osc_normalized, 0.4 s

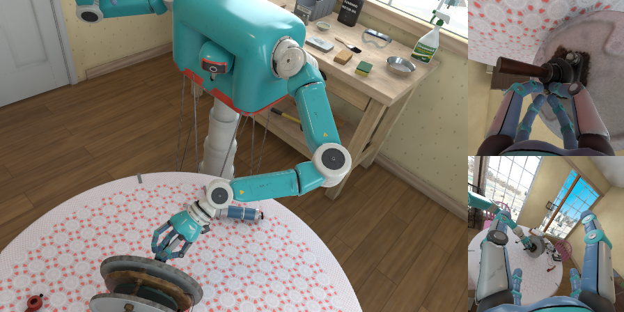R 379 -144 630, 31 95 -7, 91 -32 -27, 126, tips 0 -73 123, 72 0 123, 0 72 123, -72 0 123. L 595 363 166, 80 -11 -60, -31 77 -56, 13, tips 0 16 123, 15 0 123, 0 -11 120, -11 0 120. Camera 856 741 986, -56 -43 -70, -70 70 13

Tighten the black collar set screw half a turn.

[0.000, 0.000, 0.000, 0.000, 0.000, 0.000, -1.00, 0.000, 0.000, 0.000, 0.000, 0.000, 0.000, 0.000, 0.000, 0.000, 0.000, 0.000, 0.000, -0.004, -0.006, 0.022, -0.001, 0.002, 0.027, 0.71, 0.000, 0.000, 0.000, 0.013, 0.000, 0.000, 0.000, -0.023, 0.014, -0.025, 0.000, 0.014]
